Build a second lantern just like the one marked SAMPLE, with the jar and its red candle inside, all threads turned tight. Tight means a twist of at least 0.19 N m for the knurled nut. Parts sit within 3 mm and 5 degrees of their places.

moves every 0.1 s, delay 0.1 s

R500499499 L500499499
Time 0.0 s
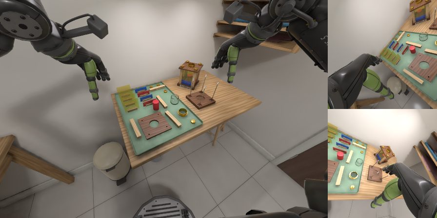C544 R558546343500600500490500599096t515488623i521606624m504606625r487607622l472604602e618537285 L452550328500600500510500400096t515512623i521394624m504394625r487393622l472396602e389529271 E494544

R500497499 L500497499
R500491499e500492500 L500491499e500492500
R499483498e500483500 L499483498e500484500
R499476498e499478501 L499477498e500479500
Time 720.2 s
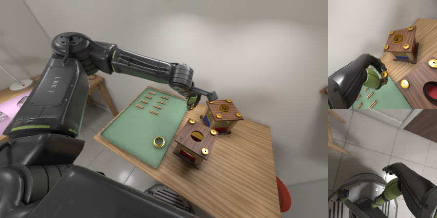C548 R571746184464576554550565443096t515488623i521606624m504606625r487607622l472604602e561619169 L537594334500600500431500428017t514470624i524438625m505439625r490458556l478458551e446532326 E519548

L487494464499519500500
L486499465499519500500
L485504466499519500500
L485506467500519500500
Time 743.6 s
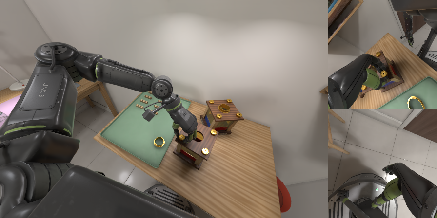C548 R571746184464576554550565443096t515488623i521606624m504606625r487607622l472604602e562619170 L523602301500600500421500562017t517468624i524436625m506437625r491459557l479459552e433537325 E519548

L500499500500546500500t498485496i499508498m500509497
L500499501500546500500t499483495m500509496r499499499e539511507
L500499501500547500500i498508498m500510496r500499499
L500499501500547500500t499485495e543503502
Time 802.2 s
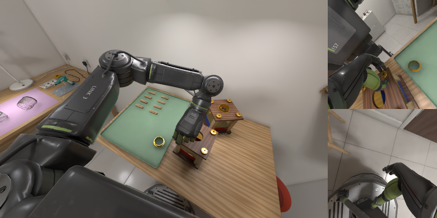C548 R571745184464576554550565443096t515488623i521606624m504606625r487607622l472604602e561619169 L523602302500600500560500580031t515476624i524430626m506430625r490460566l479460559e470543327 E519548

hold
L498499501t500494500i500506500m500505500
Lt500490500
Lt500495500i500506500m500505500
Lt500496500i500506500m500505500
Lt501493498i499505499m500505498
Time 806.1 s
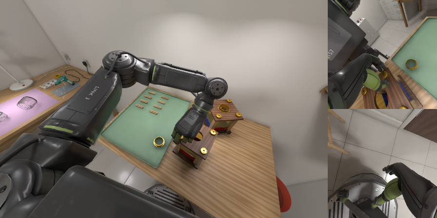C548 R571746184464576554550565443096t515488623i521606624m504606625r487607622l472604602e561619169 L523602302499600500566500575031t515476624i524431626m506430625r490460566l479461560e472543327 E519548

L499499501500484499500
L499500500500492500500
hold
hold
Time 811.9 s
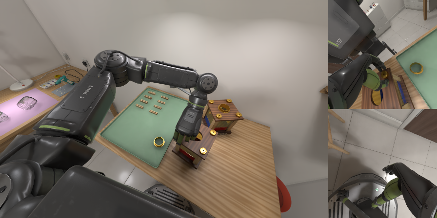C548 R571745184464576554550565443096t515488623i521606624m504606625r487607622l472604602e561619169 L522602302500600500549500587031t515476625i524430625m506430625r490460566l479460559e466543328 E519548

Lt502481495i499509498m499509497r500500498l500500499
Lt500496500i500505500m500505500r499500500l500501500
Lt500503501i500502501m500498501
Lt501490497i500503499m500504498r500500499
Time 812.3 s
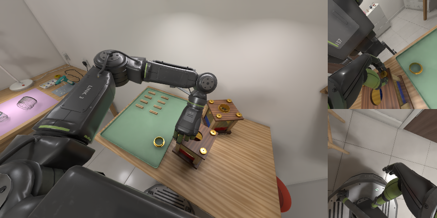C548 R571745184464576554550565443096t515488623i521606624m504606625r487607622l472604602e561619169 L522602303500600500549500587020t515470624i524436625m506435625r490460566l479461559e466543328 E519548

L499500500t503472488i498510495m499512494r500500497l500499498
Lt504463483i498515494m499517493l501500497
L499499500500501500500t503470487i498512496m500514495r500500497l501499497
L499499499500506500500t504468484i498514495m500516493r500500497l501499498
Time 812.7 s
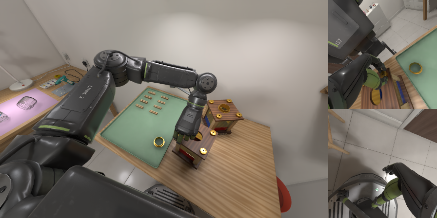C548 R571745184464576554550565443096t515488623i521606624m504606625r487607622l472604602e561619169 L522602303500600500549500587016t516467623i524438624m506435624r490460563l479461557e465543328 E519548

L499499499500510500500t504464481i497516494m500518491l501500498
L499499499500507500500t504463480i497517493m499519491r500500497l500500498
L498499499500503500500l500500498
Lr500499497l500500498
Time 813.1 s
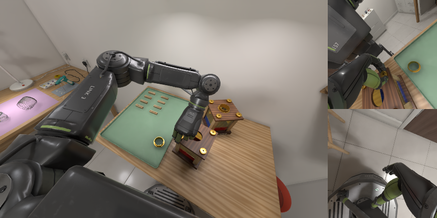C548 R571745184464576554550565443096t515488623i521606624m504606625r487607622l472604602e561619169 L522602303500600500557500582015t518466623i523438624m506435624r490460560l479460554e467543328 E519548

Lt502463480l500499498
L499499499500501500500
L499499499500506500500r500499498l500499499
L499499499500510500500
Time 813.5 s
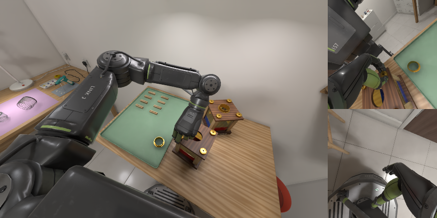C548 R571745184464576554550565443096t515488623i521606624m504606625r487607622l472604602e561619169 L522602303500600500559500581015t518466623i523438624m506435624r490459558l478459552e468543327 E519548

L499499499500507500500
L498499499500503500500t500463480r500499499l500499499
hold
hold
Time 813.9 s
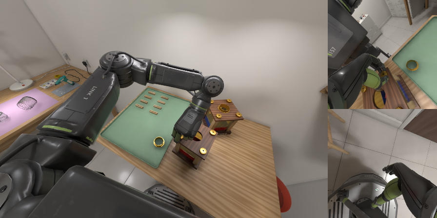C548 R571745184464576554550565443096t515488623i521606624m504606625r487607622l472604602e561619169 L522602303500600500566500575015t519466623i523438624m506436624r490458556l478458551e469544327 E519548

L498499500500506500500e504497499
L498499500500511500500
L498499499500508500500t498464480m500517492r499499500
hold
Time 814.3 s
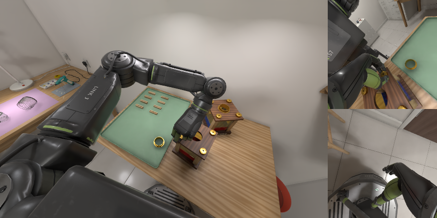C548 R571746184464576554550565443096t515488623i521606624m504606625r487607622l472604602e561619170 L522602303500600500572500569014t520466623i523437624m505436624r490458556l478458551e471543327 E519548

L498499500
hold
L498499500501502500500t495464480
L498499500501507500500
L498499500500511500500
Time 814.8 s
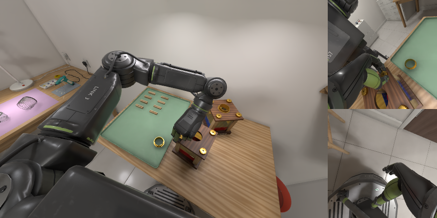C548 R571746184464576554550565443096t515488623i521606624m504606625r487607622l472604602e561619170 L522602303500600500573500568014t520466623i523437624m506436624r490457556l478458551e471543327 E519548

L498499500500508500500
hold
Lt494464480
hold
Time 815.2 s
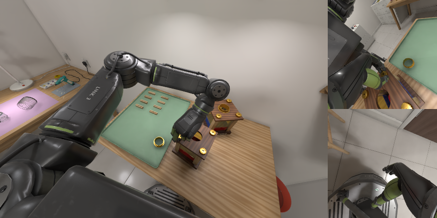C548 R571746184464576554550565443096t515488623i521606624m504606625r487607622l472604602e561619170 L522602303500600500579500561014t520466623i523437624m506436624r490457556l478458551e473544327 E519548

L498499500500502500500
L498499500500507500500t493464480e505496498
L498499499500511500500
L498499499501508501500
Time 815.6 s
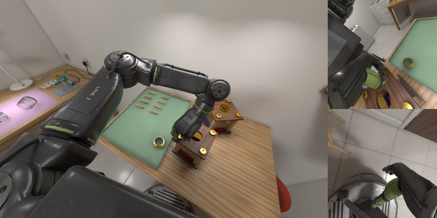C548 R571745184464576554550565443096t515488623i521606624m504606625r487607622l472604602e561619169 L522602303500600499582500558014t519466623i523437624m506436624r490457556l478458551e474543326 E519548

hold
L498499500500502500500t492464480
hold
hold
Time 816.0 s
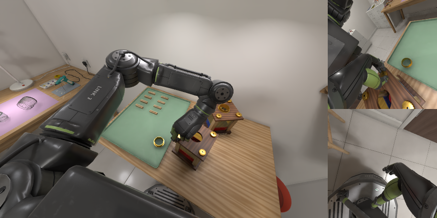C548 R571745184464576554550565443096t515488623i521606624m504606625r487607622l472604602e561619169 L522602303500600500585500552015t518466623i523438624m506435624r490457556l478458551e475542326 E519548

hold
Lt498474488i499512495m500515494
Lt498490497i500504499m500505498
Lt500501500i500499500m500499500
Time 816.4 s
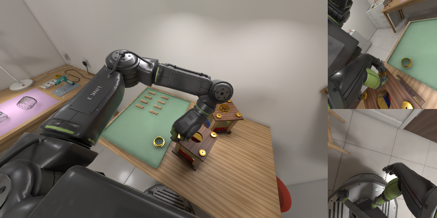C548 R571745184464576554550565443096t515488623i521606624m504606625r487607622l472604602e561619169 L522602303500600500585500552015t516466623i523438624m506434625r490457556l478458551e475542326 E519548

Lt499503500i499497500m500497500
Lt499504499i499495500m500495500
hold
Li500498500m500499500
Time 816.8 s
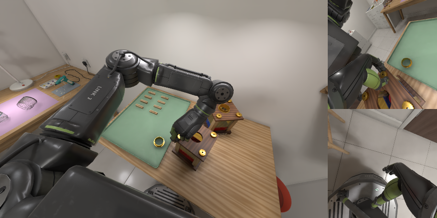C548 R571745184464576554550565443096t515488623i521606624m504606625r487607622l472604602e561619169 L522602303500600500586500551022t517470623i523435624m506432625r490457556l478458551e475542326 E519548

Lt499504500i500501500m500501500r500501501l500501501
Lt499504501i501500500r500500503
Lt499504502i501498501r500501504l501502505
Lr501503504l501501503
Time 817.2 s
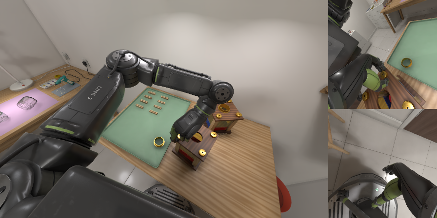C548 R571745184464576554550565443096t515488623i521606624m504606625r487607622l472604602e561619169 L522602303500600500586500551027t516474623i523433624m506431625r490458558l478459552e475542326 E519548

Lt499501501m501499501r500502506l501501506
hold
Li500499500l501501504
Lr500500502l500500502e502490498
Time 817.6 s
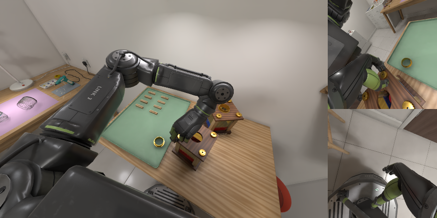C548 R571745184464576554550565443096t515488623i521606624m504606625r487607622l472604602e561619169 L522602303500600500586500551031t515476624i523431625m506430626r490460564l479460558e475542326 E519548

Ll500500501e503482496
Le503482496
hold
hold
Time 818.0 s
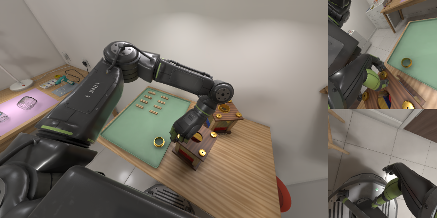C548 R571746184464576554550565443096t515488623i521606624m504606625r487607622l472604602e561619170 L522602303500600500586500551031t515476624i523430625m507430626r490460566l478461559e476537325 E519548

hold
L499488501
L500478501500498500500
L504480501501491500500e498488497
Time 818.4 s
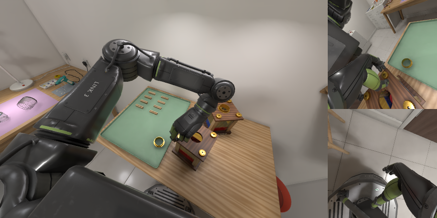C548 R571746184464576554550565443096t515488623i521606624m504606625r487607622l472604602e561619170 L522599303500600500586500551031t515476624i523430625m507430626r490460566l478461559e476536324 E519548

L508488502500485500500e500492498
L510493502500482500500
L511496503500481500500
L511498503500481500500
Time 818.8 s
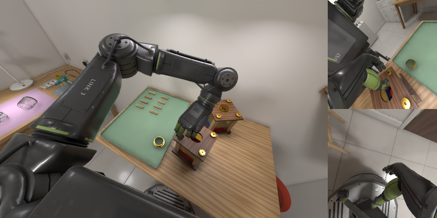C548 R571746184464576554550565443096t515488623i521606624m504606625r487607622l472604602e561619170 L526594303500600500572500569031t515476624i523430625m507430626r490460566l478461559e475532324 E519548

L510498502500481500500
L510498502500481499500e497498500
L510498502500481499500
L510498502500481500500
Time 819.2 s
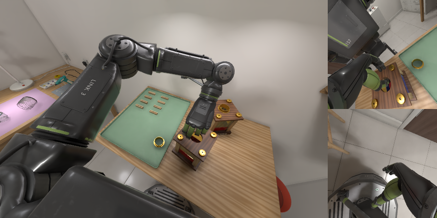C548 R571746184464576554550565443096t515488623i521606624m504606625r487607622l472604602e561619170 L531593304500600500549500587031t515476624i523430625m507430626r490460566l478461559e475533324 E519548

L511499502500481500500
L511499501500481500500e495510504
L511499501500482499500e493515505
L510500502500482499500e493514505
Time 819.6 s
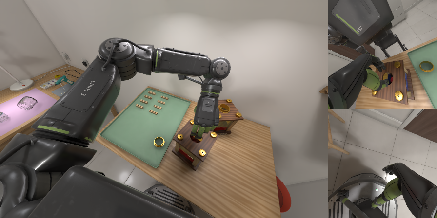C548 R571746184464576554550565443096t515488623i521606624m504606625r487607622l472604602e561619170 L536593304499600500522500598031t515476624i523430625m507430626r490460566l478461559e474535325 E519548

L510500501500481500500
L511499500500481500500
L511500500500481500500
L511500501500481499500
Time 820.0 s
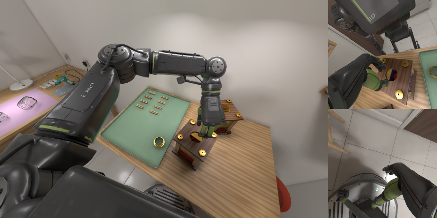C548 R571746184464576554550565443096t515488623i521606624m504606625r487607622l472604602e561619170 L542593305499600500493500600031t515476624i523430625m507430626r490460566l478461559e471539326 E519548

L510500501500482499500
L510501500500482500500e494505502
L511501500500481500500e494506502
L511502500500481500500e494500501
